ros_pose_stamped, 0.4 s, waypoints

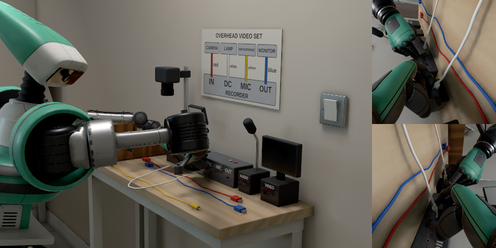R 662 74 884, 71 6 -70, -7 100 2, 0, tips 22 37 105, 19 58 108, 7 45 63, -10 43 56, -22 42 51. L 666 206 890, 69 0 -72, -3 100 -2, 1, tips 18 -36 107, 19 -58 107, 6 -45 63, -10 -43 56, -22 -42 51. Base. Camera -298 -1301 1351, 53 83 -18, 84 -54 0
right_pose: {position: {x: 0.6621, y: 0.0735, z: 0.8842}, orientation: {x: -0.030, y: 0.921, z: 0.021, w: 0.388}}
right_gripper: {position: 0.0000}
right_thumb: {thumb_x: 0.0220, thumb_y: 0.0374, thumb_z: 0.1049}
right_index: {index_x: 0.0189, index_y: 0.0576, index_z: 0.1079}
right_middle: {middle_x: 0.0067, middle_y: 0.0450, middle_z: 0.0627}
right_ring: {ring_x: -0.0098, ring_y: 0.0426, ring_z: 0.0558}
right_little: {little_x: -0.0222, little_y: 0.0418, little_z: 0.0508}
left_pose: {position: {x: 0.6664, y: 0.2059, z: 0.8897}, orientation: {x: -0.018, y: 0.927, z: -0.005, w: 0.374}}
left_gripper: {position: 0.0006}
left_thumb: {thumb_x: 0.0180, thumb_y: -0.0358, thumb_z: 0.1068}
left_index: {index_x: 0.0193, index_y: -0.0576, index_z: 0.1068}
left_middle: {middle_x: 0.0064, middle_y: -0.0451, middle_z: 0.0629}
left_ring: {ring_x: -0.0102, ring_y: -0.0433, ring_z: 0.0557}
left_little: {little_x: -0.0219, little_y: -0.0417, little_z: 0.0510}
base: {forward: 0.0000, left: 0.0000, turn_left: 0.000}

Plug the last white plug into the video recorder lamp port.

right_pose: {position: {x: 0.6752, y: 0.0679, z: 0.8845}, orientation: {x: -0.026, y: 0.921, z: 0.020, w: 0.389}}
right_thumb: {thumb_x: 0.0210, thumb_y: 0.0567, thumb_z: 0.0926}
right_index: {index_x: 0.0232, index_y: 0.0360, index_z: 0.0919}
right_middle: {middle_x: 0.0067, middle_y: 0.0451, middle_z: 0.0637}
right_ring: {ring_x: -0.0099, ring_y: 0.0427, ring_z: 0.0556}
right_little: {little_x: -0.0217, little_y: 0.0419, little_z: 0.0515}
left_pose: {position: {x: 0.6738, y: 0.2081, z: 0.8881}, orientation: {x: -0.017, y: 0.927, z: -0.002, w: 0.374}}
left_gripper: {position: 0.0004}
left_thumb: {thumb_x: 0.0191, thumb_y: -0.0586, thumb_z: 0.0908}
left_index: {index_x: 0.0235, index_y: -0.0370, index_z: 0.0919}
left_middle: {middle_x: 0.0064, middle_y: -0.0451, middle_z: 0.0624}
left_ring: {ring_x: -0.0104, ring_y: -0.0436, ring_z: 0.0554}
left_little: {little_x: -0.0215, little_y: -0.0417, little_z: 0.0511}
base: {forward: -0.0003, left: 0.0000, turn_left: 0.000}
